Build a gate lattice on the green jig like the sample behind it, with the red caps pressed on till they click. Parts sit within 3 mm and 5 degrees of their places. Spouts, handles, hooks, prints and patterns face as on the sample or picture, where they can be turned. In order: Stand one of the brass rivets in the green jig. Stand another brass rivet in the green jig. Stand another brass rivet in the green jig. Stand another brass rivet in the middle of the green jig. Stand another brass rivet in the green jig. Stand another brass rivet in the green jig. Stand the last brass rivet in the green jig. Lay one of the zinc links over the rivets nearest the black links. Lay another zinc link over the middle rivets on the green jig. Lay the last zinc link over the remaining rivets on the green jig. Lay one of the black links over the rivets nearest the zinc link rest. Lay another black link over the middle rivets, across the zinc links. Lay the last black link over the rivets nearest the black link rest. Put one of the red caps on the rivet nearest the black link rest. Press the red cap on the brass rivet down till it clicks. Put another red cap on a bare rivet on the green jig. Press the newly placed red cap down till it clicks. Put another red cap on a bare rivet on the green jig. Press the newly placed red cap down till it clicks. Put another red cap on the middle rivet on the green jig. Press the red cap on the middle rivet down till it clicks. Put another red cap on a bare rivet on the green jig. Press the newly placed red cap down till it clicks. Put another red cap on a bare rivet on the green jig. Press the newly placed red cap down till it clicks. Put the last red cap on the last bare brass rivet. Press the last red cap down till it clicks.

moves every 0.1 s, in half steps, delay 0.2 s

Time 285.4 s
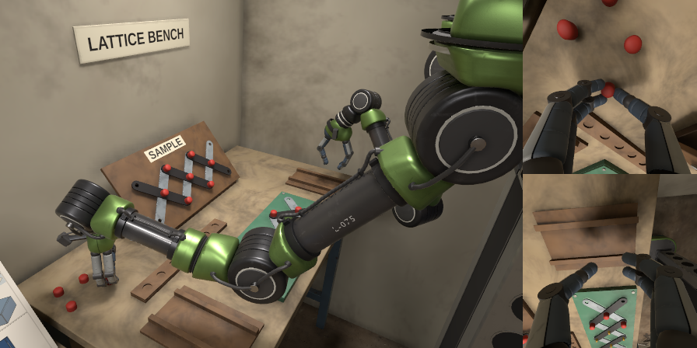C528 R570627519501600500589499455035t500474645i512525646m488526647e617627453 L423645399502600493479508597009t500513644i512485647m488489646e508605367

L598474546500508500500
L616486554500510500500t500487494i500514494m500509496
L627492558500510500500t500486494
L631494560500512500500
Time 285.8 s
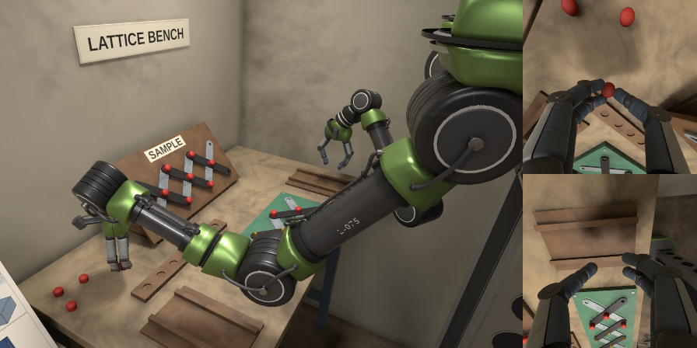C528 R570627519501600500589499455035t500474645i512525646m488526647e617627453 L434639404501600493482508598009t500513644i512485647m488489646e517611368

L632496562499512498500
L632496562499512498500
L632498562499512498500
L631498560502510499500
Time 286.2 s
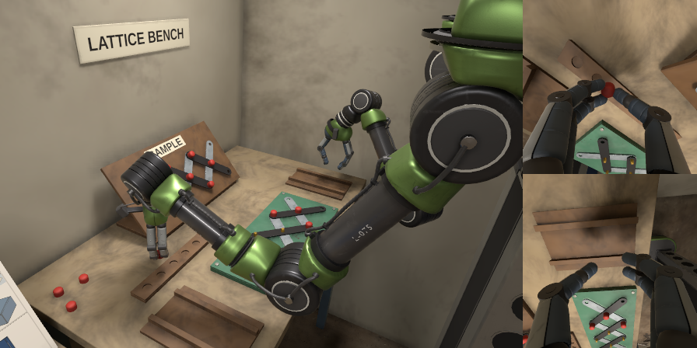C528 R571628519501600500589499455035t500474645i512525646m488526647e617627453 L454638414500600492488508599009t500513644i512485647m488490645e530617370

L631496560502510499500
L631496560502510499500
L631496560499512498500
L631496560499512498500
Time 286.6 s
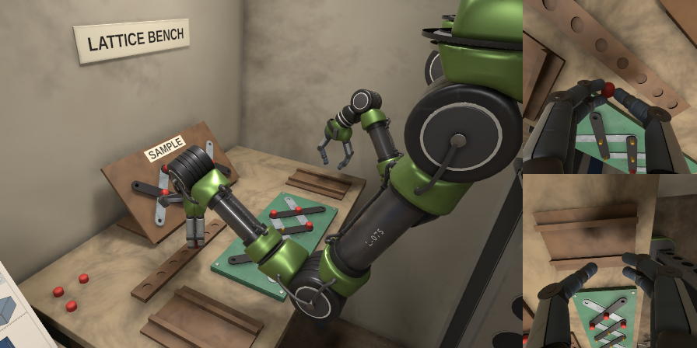C528 R570628519501600500589499455035t500474645i512525646m488526647e617627453 L474638424500600492493508599009t500513644i512485647m488490645e541622370

L631496560499512498500
L633498559502512499500
L630496558502512499500
L630498558502510499500
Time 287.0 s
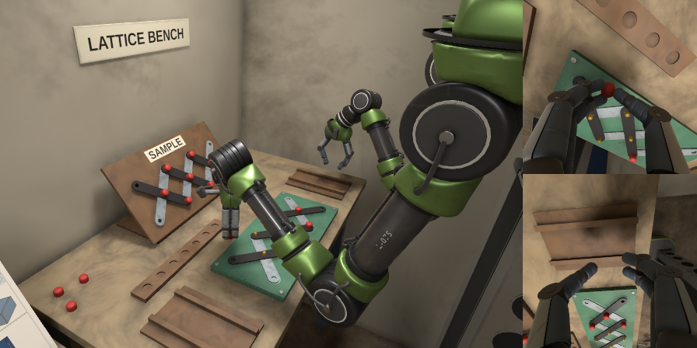C528 R570628519501600500589499455035t500474645i512525646m488526647e617627453 L494637434499600492500508600009t500513644i512485647m488490645e550624369

L625498557502510499500
L612502550499508498500
L594504541501508497500
L565506529
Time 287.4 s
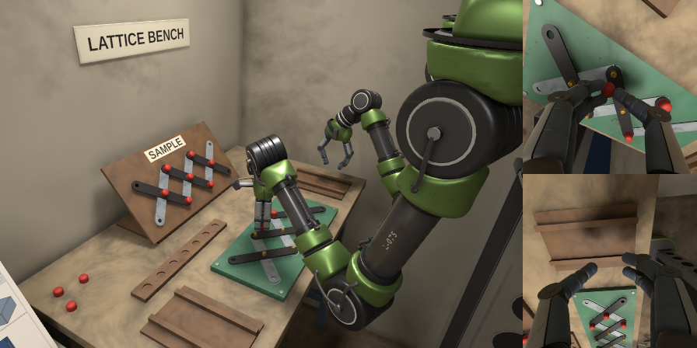C528 R571628519501600500589499455035t500474645i512525646m488526647e617627453 L514637443499600492505508600009t500513644i512485647m488490645e556625369

L541508517502504499500
hold
L510502502
Lt500487495i500515494m500509497
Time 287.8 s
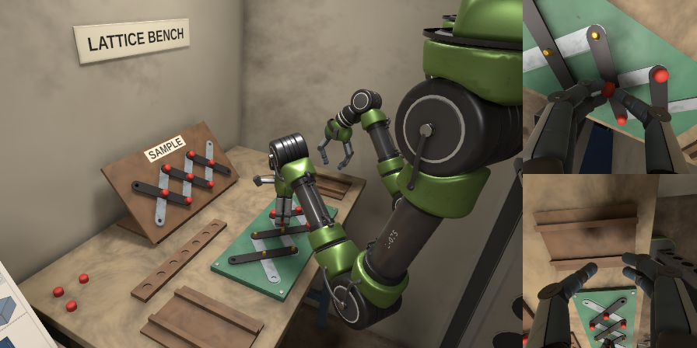C528 R571628519501600500589499455035t500474645i512525646m488526647e617627453 L524638448499600492508508599009t500513644i512485647m488490645e558625369

hold
hold
hold
hold
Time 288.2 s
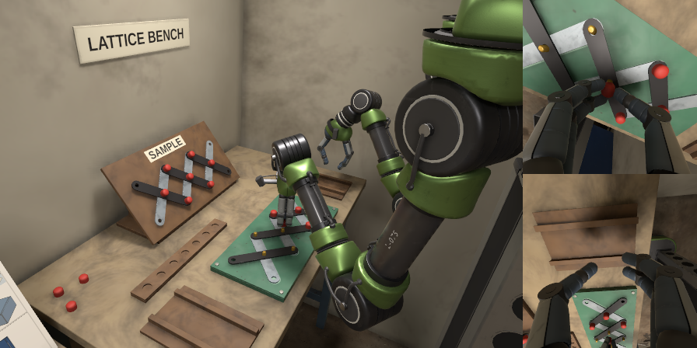C528 R571628519501600500589499455035t500474645i512525646m488526647e617627453 L524639448499600492509508599009t500513645i512485647m488490646e558625369

hold
L498500496
hold
hold
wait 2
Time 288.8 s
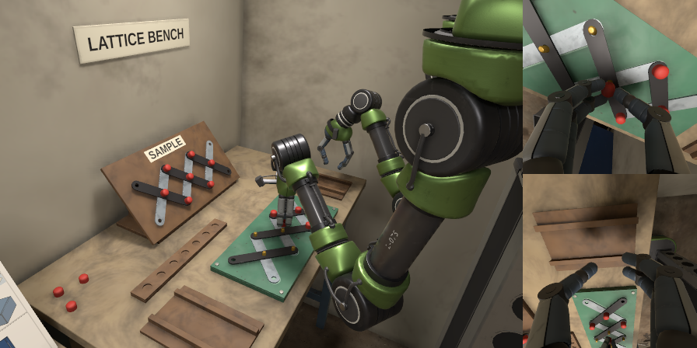C528 R571628519501600500589499455035t500474645i512525646m488526647e617627453 L524639448499600493509507599009t500513645i512485647m488490646e558625369

L504502498
L504506498
L504512498
L504516498
L504520498
L502522499
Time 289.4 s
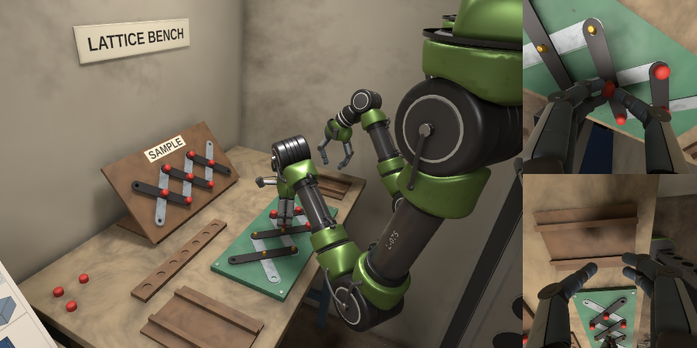C528 R571628519501600500589499455035t500474645i512525646m488526647e617627453 L524640448499600493509508599009t500513645i512485647m488490646e559625368

L501520497
L501516497
L501510497
hold
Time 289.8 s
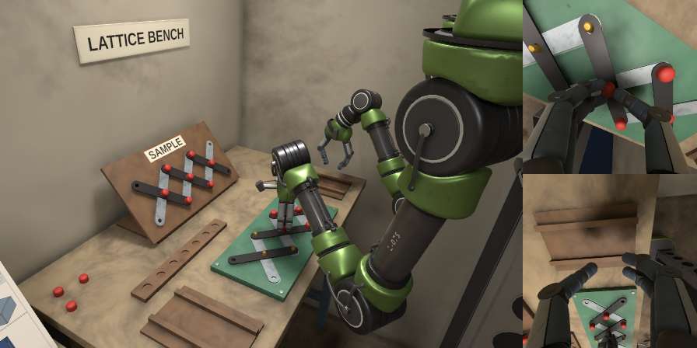C528 R571628519501600500589499455035t500474645i512525646m488526647e617627453 L525643448499600492509508599009t500513645i512485647m488490646e560625366

hold
hold
L501498497
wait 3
L502500499t500492497i500510496m500505498
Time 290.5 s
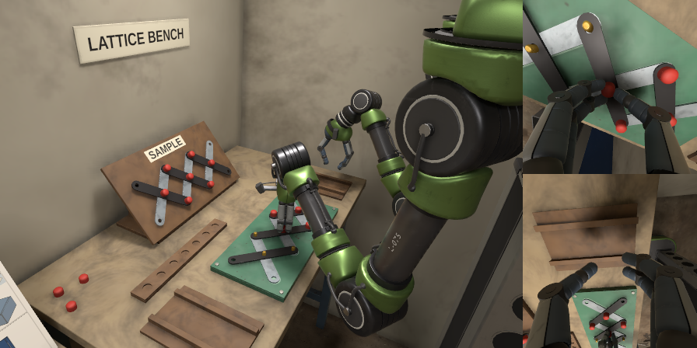C528 R571628519501600500589499455035t500474645i512525646m488526647e617627453 L525644448499600493509508599009t500513645i512485646m488490646e560625366

Lt500499500i500502500m500501500
Lt500501500i500499500m500499500
Lt500502500i500498500m500498500
Lt500503500i500497500m500497500
Lm500497500
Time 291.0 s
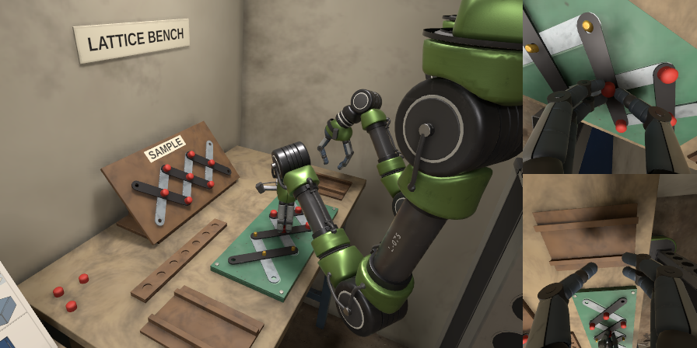C528 R571628519501600500589499455035t500474645i512525646m488526647e617627453 L525644448499600493509508599012t500515645i512484647m488489646e560625366

Li500498500
Li500500499m500496500
L499496498502500499500t500501500i500501500
L498490496506500499500m500497500
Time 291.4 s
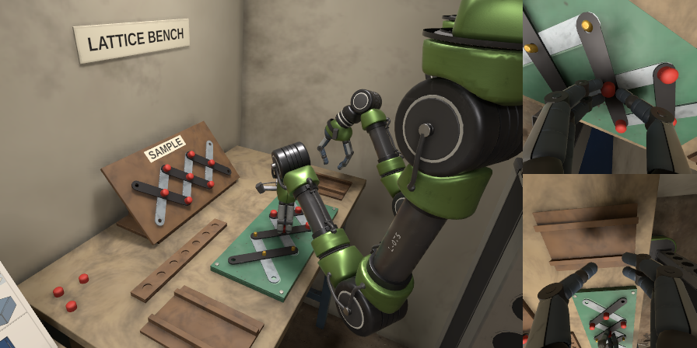C528 R571628519501600500589499455035t500474645i512525646m488526647e617627453 L525644448499600492509508599017t500517645i512481647m488486646e560625366

L498482496509500500500t500496500i500504500m500504500
L498480496i500505500m500504500
L499480498t500495500i500505500m500504500
Lt500496500i500505500m500504500
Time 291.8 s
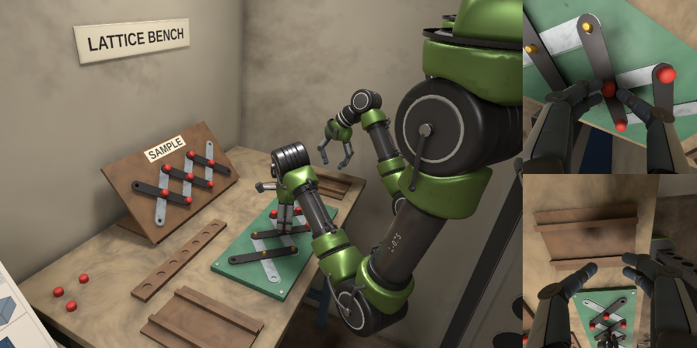C528 R571628519501600500589499455035t500474645i512525646m488526647e617627453 L524642448500600495509505599015t500516645i512484647m488485646e560626366

L502494499t500498499i500502499m500501499
L502500499t500489495i500509496m500509497
L502504499t500498500i500502500m500501500
L501508497t500489495i500509497m500509497
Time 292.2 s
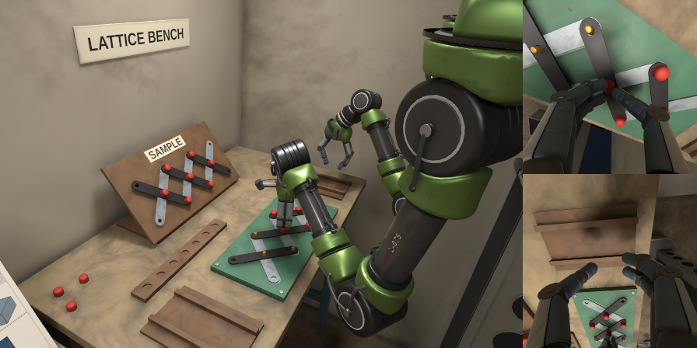C528 R571628519501600500589499455035t500474645i512525646m488526647e617627453 L524641448499600496509504600006t500511645i512489646m488489646e560626366

L501512497t500481489i500516493m500515493
L501520497t500477486i500519491m500519491
L501526497t500486492i500513494m500512494
L503530496t500493497i500507498m500506498
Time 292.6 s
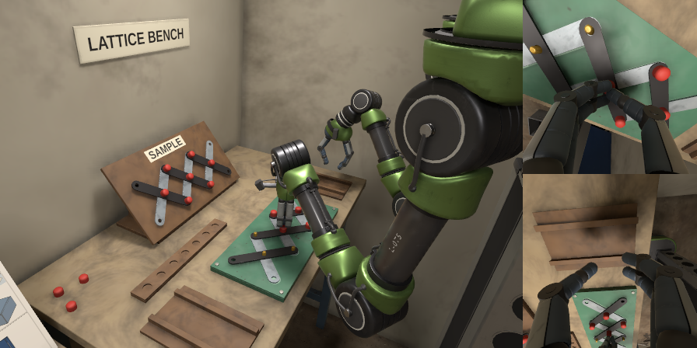C528 R571628519501600500589499455035t500474645i512525646m488526647e617627453 L524641448499600497509503600000t500501640i512497643m488496643e560626366

L503536496t500499501i500502500m500501500
L503538496t500501502i500501501m500500501
L502542495
L502542495t500501502m500501501
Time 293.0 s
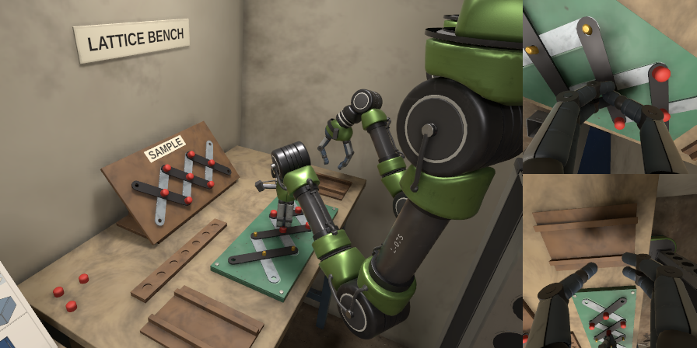C528 R571627519500600500589499455035t500474645i512525646m488526647e617626453 L524642449499600498509502600000t500499639i512498642m488497642e560625365

Lt500499501i500503500m500503500
Lt500497500i500504499m500504500
Lt500496499i500506499m500505499
Lt500494498i500507498m500507498
Lt500493498i500509498m500508498
L502538495t500491496i500510497m500510497
L502532495
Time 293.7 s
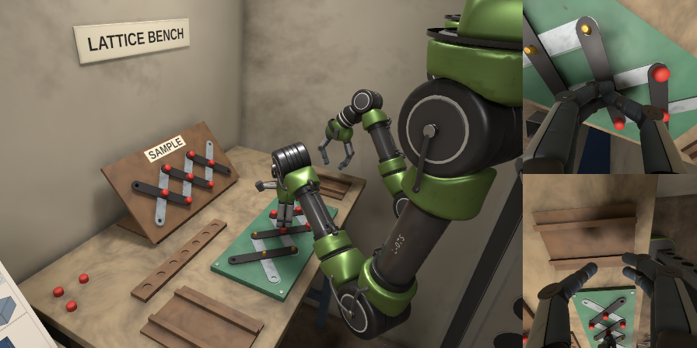C528 R571627519500600500589500455035t500474645i512525646m488526647e617627453 L524642449498600498509502600000t500498638i512497642m488497642e560626365

L499520494
L493504490496498497500
L478490484t500493497i500509497m500508498
L454480477497494499500t500502501i500499500m500500501
L424476467497490499500t500515504i500488502m500488503
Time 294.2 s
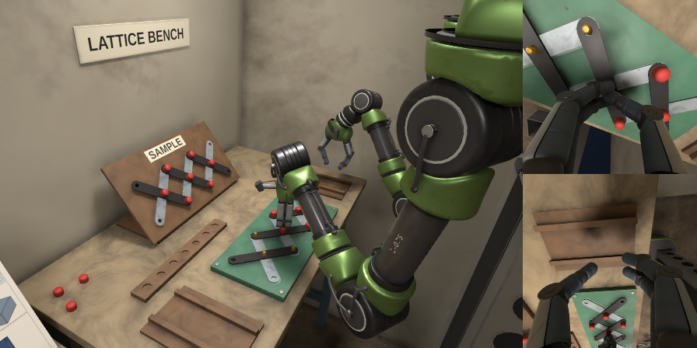C528 R571628519501600500589499455035t500474645i512525646m488526647e617627453 L524642448499600497508503600000t500499639i512498643m488498642e559626366

L399480458499486498500t500520505i500483503m500483503
L383486449499484498500t500518505
L373494447498484501500
L367498445498484501500t500504501
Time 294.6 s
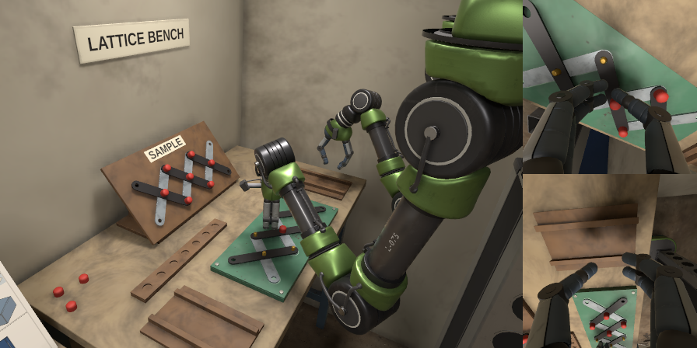C528 R570627519501600500589499455035t500474645i512525646m488526647e617627453 L510639443501600496502504600017t500517644i512484646m488483646e555625368

L366500446498482501500
L365500444498482501500
L365498444498482501500
L367498443498482501500
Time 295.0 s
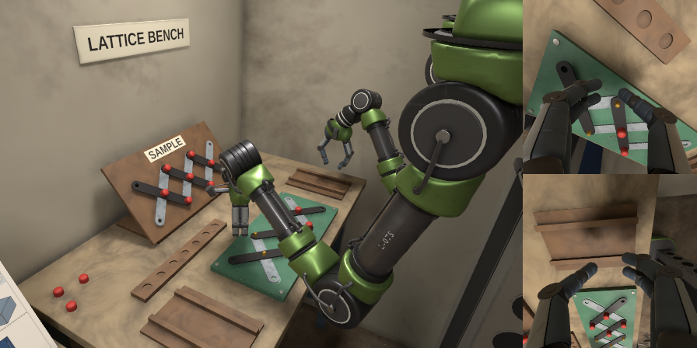C528 R570627519501600500589499455035t500474645i512525646m488526647e617627453 L489639434502600495493505600024t500521645i512481646m488480646e547623370

L367498443498484501500
L367500443498484501500
L365500444498484501500
L365498444498482501500
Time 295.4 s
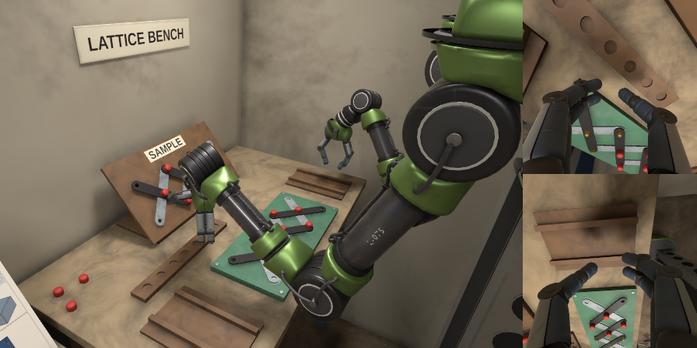C528 R570627519501600500589499455035t500474645i512525646m488526647e617627453 L468639426503600494484506599024t500521645i512481646m488480646e536620372

L366498446497482499500
L366498446498482501500
L366498446498482501500
L367498443498482501500
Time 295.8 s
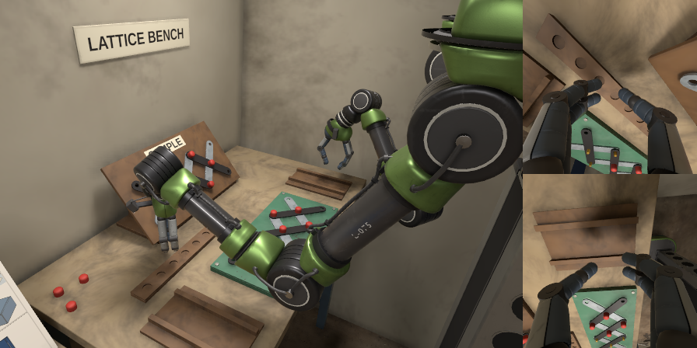C528 R570627519501600500589499455035t500474645i512525646m488526647e617627453 L447639418504600493475507597024t500521645i512481646m488480646e523614372

L367498443498482501500
L367498445498482501500
L370500446498484501500
L380504452498484501500
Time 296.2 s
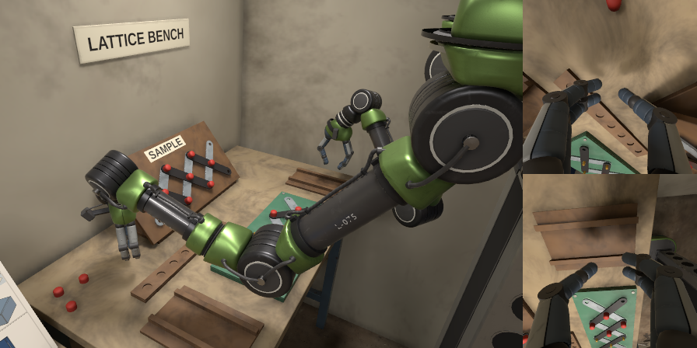C528 R570627519501600500589499455035t500474645i512525646m488526647e617627453 L426639409505600493466508594024t500521645i512481646m488480646e509605371

L401510457498488501500
L427516468499490503500
L456516480499494503500
L477514490
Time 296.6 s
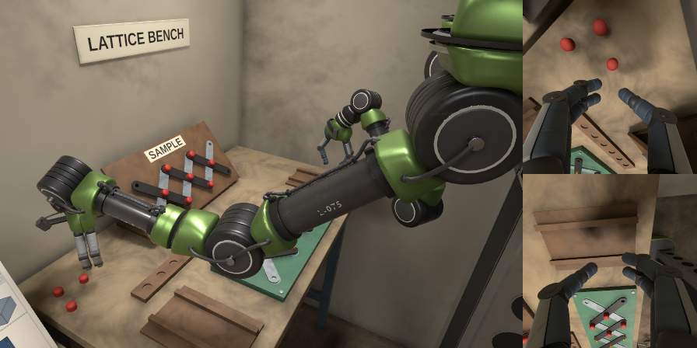C528 R570627519501600500589499455035t500474645i512525646m488526647e617627453 L409640403506600492459510591024t500521645i512481646m488480646e496593370

hold
hold
L500500500
hold
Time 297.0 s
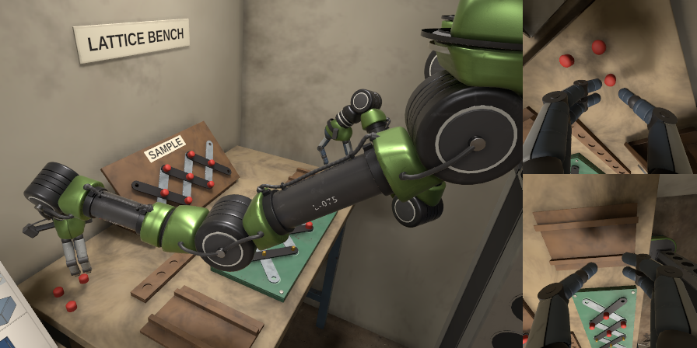C528 R570627519501600500589499455035t500474645i512525646m488526647e617627453 L406642401505600492458509590024t500521645i512481646m488480646e494591370

hold
L502498499
hold
hold
hold
L504498500
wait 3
L502502499
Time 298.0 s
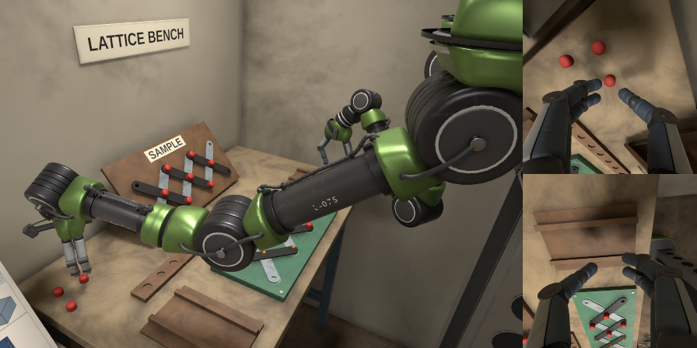C528 R570627519501600500589499455035t500474645i512525646m488526647e617627453 L406642401505600492458509590024t500521645i512481646m488480646e495591370

L502508499
L501518497
L501526497501500502500
L503532496
L503534496502500504500
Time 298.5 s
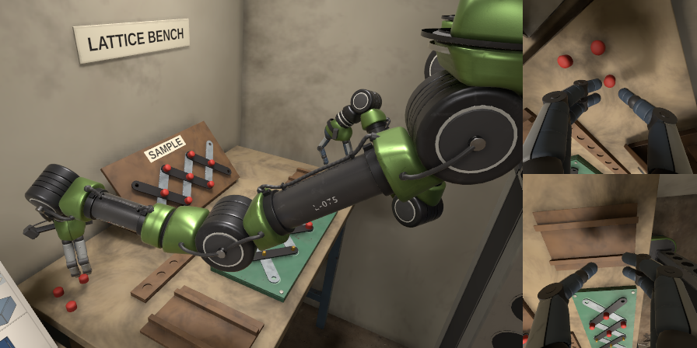C528 R570627519501600500589499455035t500474645i512525646m488526647e617627453 L406644401505600492458509590024t500521645i512481646m488480646e495591370

L503528496
L504522498t500496500i500504500m500504500
L502514499t500495500
Lt500495500i500504500m500505500
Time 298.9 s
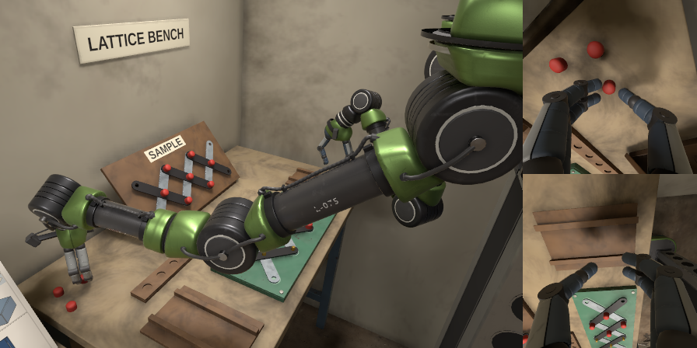C528 R570627519501600500589499455035t500474645i512525646m488526647e617627453 L406649401504600493458508590024t500521645i512481646m488480646e496592369

L502504499t500495500i500505500m500505500
Lt500495500m500505500
Lt500501500i500499500m500505500
L504502498t500501500i500499500m500505500
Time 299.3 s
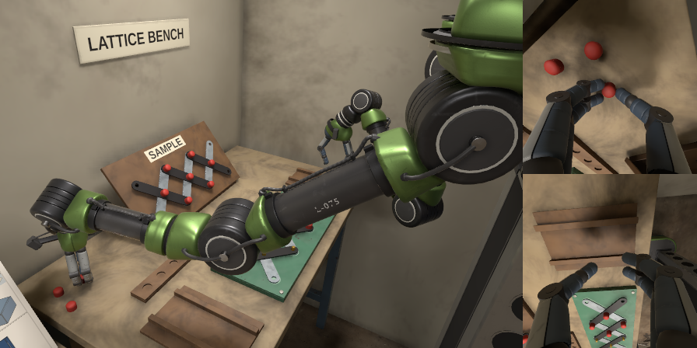C528 R571627519501600500589499455035t500474645i512525646m488526647e617627453 L405650401503600493458508590014t500516646i512485647m488486646e496592369

L504496498t500494498i500506498m500503499
L504486498t500487495i500511496m500507496
L507466501t500482492i500514495m500510495
L513448504t500489496i500509497m500507497
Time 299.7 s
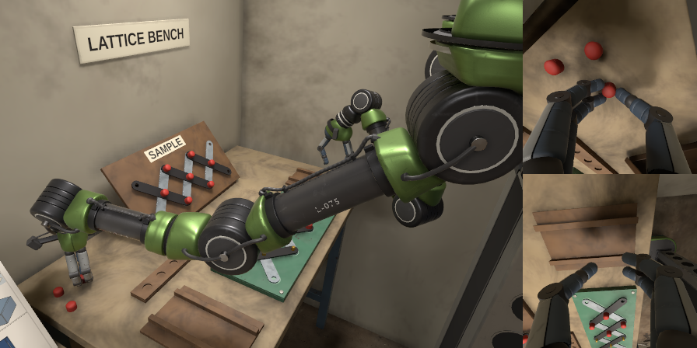C528 R570628519501600500589499455035t500474645i512525646m488526647e617627453 L406650401503600493458508590012t500515645i512485647m488488647e496592369

L533440512498502501500
L556442520498506501500
L585458532500508500500
L608474543500512500500t500488495i500511496m500508496
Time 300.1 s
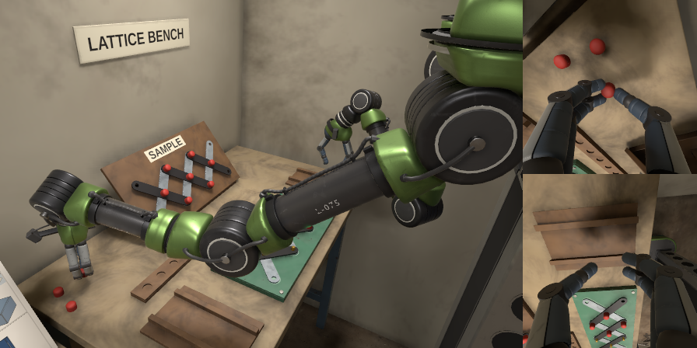C528 R570627519501600500589499455035t500474645i512525646m488526647e617627453 L408643402503600493458508590010t500513645i512485647m488488646e498595370

L626486551499512498500t500487494i500512495m500510496
L637492555499514498500t500485494i500513495m500511496
L640494556499514498500t500486494
L641496555499514498500
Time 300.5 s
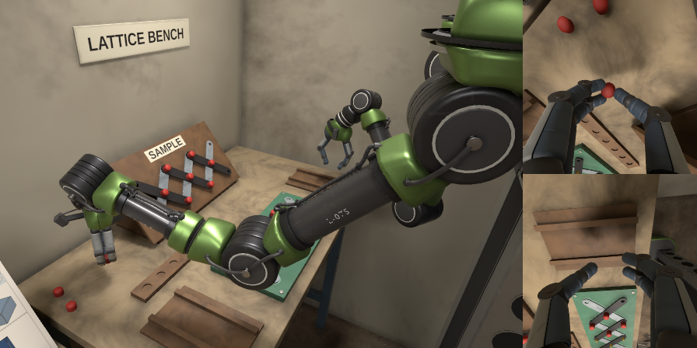C528 R570627519501600500589499455035t500474645i512525646m488526647e617627453 L424639409502600492463508593009t500513645i512485647m488488646e511606372

L640496556500514500500i500514495m500511495
L641496555502514499500
L641496555501514497500
L640496556501514497500
